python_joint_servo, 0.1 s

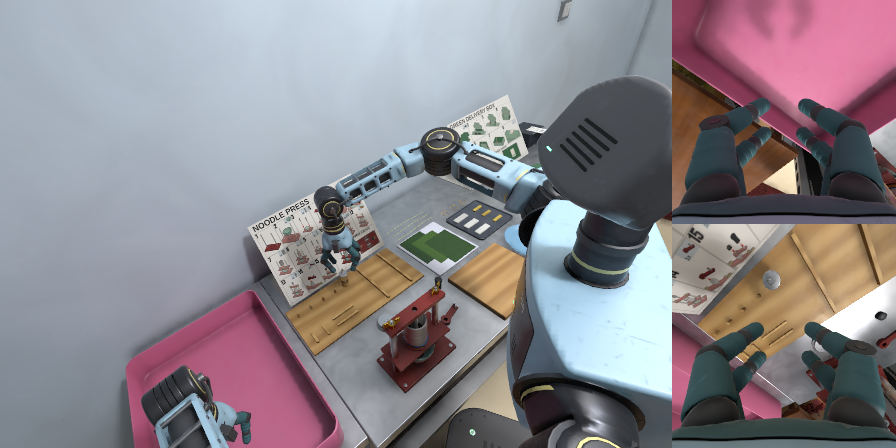R joints 105 31 -115 77 -73 77 19, 557 -180 169, -1 1 -100, -93 -37 1, 42, tips 18 -29 131, 19 29 131, -19 29 131, -19 -29 131. L joints 104 47 -114 73 -77 80 -57, 564 329 175, 0 0 -100, 18 -98 0, 28, tips 18 22 131, 19 -22 131, -19 -23 131, -19 23 131. Torso joints 693. Base. Camera 190 387 832, 43 -67 -61, -89 -41 -17
right.servo_j([1.830, 0.542, -2.008, 1.335, -1.266, 1.341, 0.324])
right.gripper.move(0.042)
right.move_thumb(0.018, -0.029, 0.131)
right.move_index(0.019, 0.029, 0.131)
right.move_middle(-0.019, 0.029, 0.131)
right.move_ring(-0.019, -0.029, 0.131)
left.servo_j([1.823, 0.824, -1.986, 1.274, -1.341, 1.399, -0.998])
left.gripper.move(0.028)
left.move_thumb(0.018, 0.022, 0.131)
left.move_index(0.019, -0.022, 0.131)
left.move_middle(-0.019, -0.023, 0.131)
left.move_ring(-0.019, 0.023, 0.131)
torso.move(0.693)
base.move(0.000, 0.000, 0.000)

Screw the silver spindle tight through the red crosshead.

right.servo_j([1.723, 0.507, -2.011, 1.153, -1.291, 1.297, 0.077])
right.gripper.move(0.041)
left.gripper.move(0.029)
left.move_middle(-0.019, -0.022, 0.131)
